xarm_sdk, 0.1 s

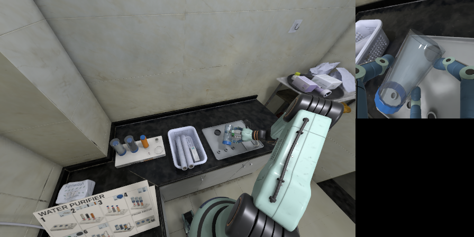R 423 -309 117, 64 52 -56, -2 -72 -70, 67, tips 0 -46 147, 33 22 146, -33 22 147. Base. Head -16 48. Camera 46 189 827, 65 -18 -74, -27 -96 0
arm.set_servo_cartesian([423.3, -308.9, 117.3, -128.9, -26.6, -30.9])
arm.set_gripper_position(402)
arm.move_thumb(0.0, -45.7, 147.0)
arm.move_index(32.9, 21.8, 146.1)
arm.move_middle(-33.1, 21.9, 146.5)
base.move(0.0, 0.0, 0.0)
head.move(-15.7, 47.6)

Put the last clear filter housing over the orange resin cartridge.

arm.set_servo_cartesian([424.4, -303.2, 122.1, -124.6, -42.2, -25.8])
arm.set_gripper_position(312)
arm.move_thumb(0.0, -41.4, 146.7)
arm.move_index(32.9, 18.9, 146.1)
arm.move_middle(-34.6, 18.9, 146.5)
base.move(0.0, -0.1, 0.0)
